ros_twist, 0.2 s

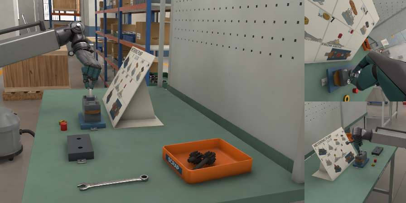R 636 394 135, -16 -20 -97, 81 -59 -1, 0, tips 15 38 122, 16 61 122, 7 32 71, -8 28 65, -17 31 57. Base. Camera 848 -760 388, 3 96 -26, 100 -2 3

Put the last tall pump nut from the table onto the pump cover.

twist: {linear: {x: 0.068, y: 0.000, z: -0.058}, angular: {x: 0.00, y: 0.00, z: 0.00}}
gripper: {position: 0.000}
thumb: {thumb_x: 0.000, thumb_y: 0.000, thumb_z: 0.000}
index: {index_x: 0.000, index_y: 0.000, index_z: 0.000}
middle: {middle_x: 0.000, middle_y: 0.000, middle_z: 0.000}
ring: {ring_x: 0.000, ring_y: 0.000, ring_z: 0.000}
little: {little_x: 0.000, little_y: 0.000, little_z: 0.000}
cmd_vel: {linear: {x: 0.000, y: 0.000}, angular: {z: 0.00}}
